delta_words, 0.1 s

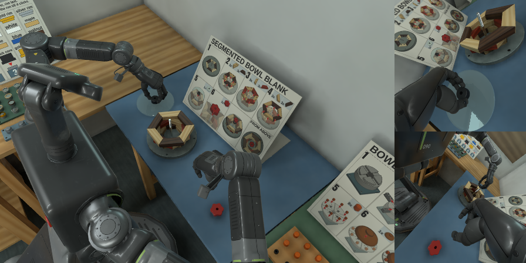R 19 795 432, 0 100 0, -65 0 76, 21, tips 15 22 125, 15 72 125, 7 44 74, -10 40 66, -22 39 59. L -182 895 868, -1 100 0, -97 -1 24, 25, tips 15 -26 124, 24 -66 125, 5 -68 125, -10 -41 58, -21 -41 53. Base. Camera 931, -1 79 61, 100 1 0

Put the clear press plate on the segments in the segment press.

R right 0 close 1t500500500i500500500m500500500r500500500l500500500 L up 20 away 1 close 15t503472490i498515495m500513495r499499499l500499499 B500500500
